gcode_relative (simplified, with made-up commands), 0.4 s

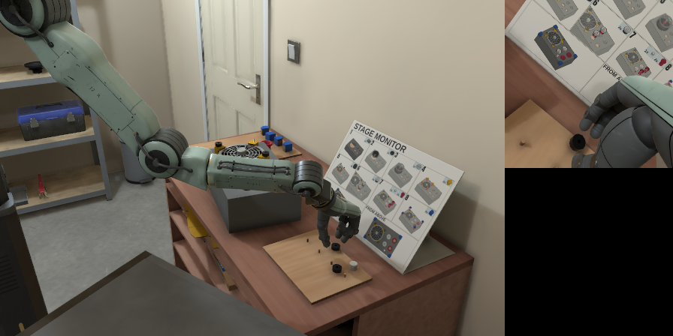R 643 -365 52, 0 1 -100, 100 -2 0, 33, tips 19 30 148, 31 82 150, 8 82 150, -13 48 80. Base. Camera -69 -1046 747, 49 75 -45, 83 -56 -2

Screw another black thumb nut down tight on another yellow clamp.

G91 G1 X8.6 Y1.6 Z-19.0 A-0.5 B0.0 C0.8 S31.4
M100 (index) 0.0 -1.2 0.0
M100 (middle) 0.4 0.2 0.9
